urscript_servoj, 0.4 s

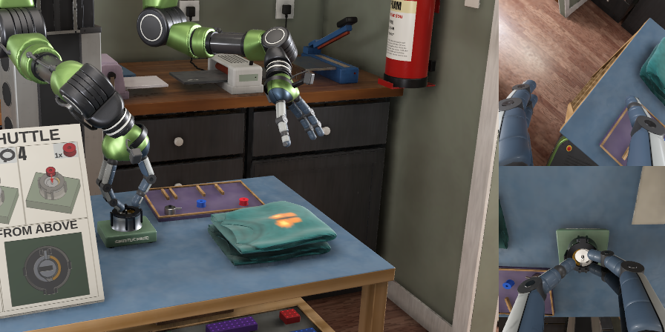R joints 1 19 68 40 -83 94, 594 -160 939, 0 0 -100, -16 -99 0, 18, tips 0 -18 146, 12 17 147, -12 17 147. L joints 24 -5 99 50 -70 70, 545 320 984, 53 11 -84, 36 -93 10, 126, tips 0 75 145, 12 -74 147, -12 -74 147. Torso joints 814. Base. Camera 1860 -840 1497, -75 58 -32, 60 80 3
servoj([0.0195, 0.3363, 1.1929, 0.6995, -1.4473, 1.6491]) # right
rq_move(219) # right
set_thumb([0.000, -0.018, 0.146]) # right
set_index([0.012, 0.017, 0.147]) # right
set_middle([-0.012, 0.017, 0.147]) # right
servoj([0.4107, -0.0885, 1.7284, 0.8739, -1.2232, 1.2161]) # left
rq_move(0) # left
set_thumb([0.000, 0.075, 0.145]) # left
set_index([0.012, -0.074, 0.147]) # left
set_middle([-0.012, -0.074, 0.147]) # left
set_torso([0.814])
set_base([0.000, 0.000, 0.0000])

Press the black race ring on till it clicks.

servoj([0.0189, 0.3390, 1.1617, 0.7009, -1.4208, 1.6272]) # right
rq_move(220) # right
set_thumb([0.000, -0.019, 0.145]) # right
